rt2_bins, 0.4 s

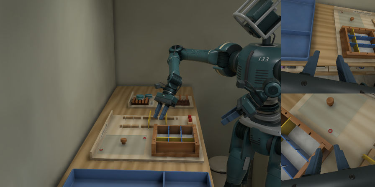R 456 -287 110, 58 11 -81, 19 -98 0, 28. L 489 185 240, 50 -57 -65, -75 -66 0, 40. Base. Camera 1451 1065 702, -53 -80 -27, -83 55 -2

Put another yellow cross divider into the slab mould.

0 112 80 124 128 129 184 189 128 128 128 128 128 128 161 128 128 128
